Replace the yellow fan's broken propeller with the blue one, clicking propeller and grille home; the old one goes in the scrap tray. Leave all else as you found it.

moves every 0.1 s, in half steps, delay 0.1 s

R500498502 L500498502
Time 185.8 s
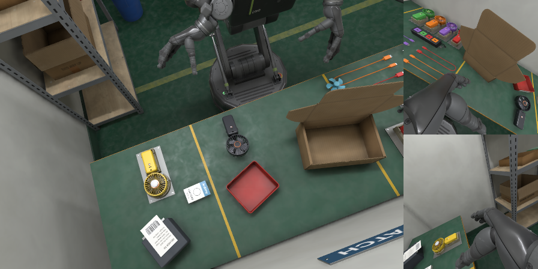C570 R460677368476555420404500528096t515488623i521606624m504606625r487607622l472604602e433629436 L575697392437562454423459549096t515512623i521394624m504394625r487393622l472396602e657683435

Lm500502500
Li498500500m500519499r500511501l500502501
Li496500500m500544485r500542494l502524507
Li495500500m502555462r502563467l506554496
Lm502540457r503550448l507561468
Li498500500m502517469l505538455
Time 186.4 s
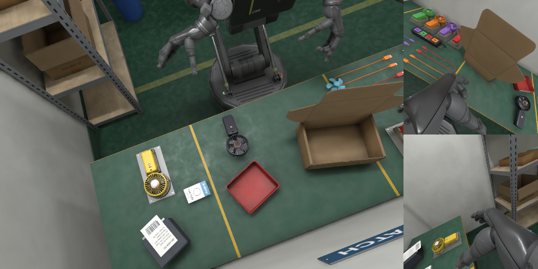C570 R460677368476556420404500528096t515488623i521606624m504606625r487607622l472604602e433629436 L575697392437563454423458549076t515512623i517395624m505448599r488450602l476438605e657683435

Ll501511465
Lm500501494l500500486
Lm500500496r500500495l501500495
Ll501499497 B500497500
Lr500500498l501500498 B501490498
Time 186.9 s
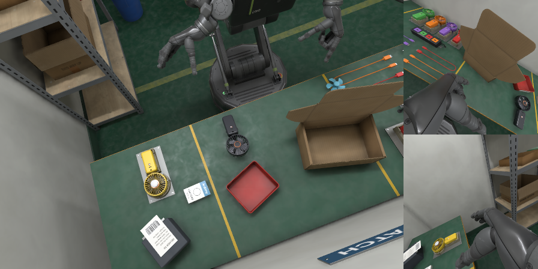C570 R460677368476556420404500528096t515488623i521606624m504606625r487607622l472604602e433629436 L575697392437563454423458549072t515512623i515395624m506456575r490460568l479462562e657683435

Lr500500499l500499499 B503479497
B505468495
B506458494
B507451492
B508444491
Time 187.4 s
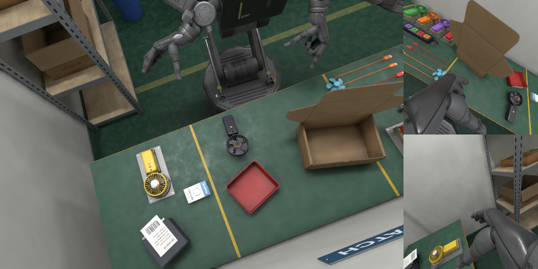C570 R444677363475556421404499530096t515488623i521606624m504606625r487607622l472604602e421629432 L560697385436562455424458550072t515512623i515394624m506456575r490460566l479461560e645683428

R500498502 B508440490
B508437490
B508436490
B509435490
L500498502 B508438490
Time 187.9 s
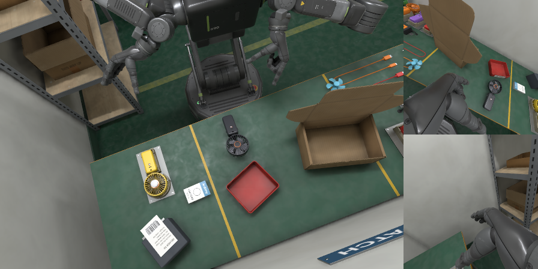C570 R409677354472555422406499533096t515488623i521606624m504606625r487607622l472604602e390629423 L526697371435562457426458553072t515512623i515394624m506456575r490460566l479461560e613683411

B508444491
B507450492
B506456493
B505465495
B504475496
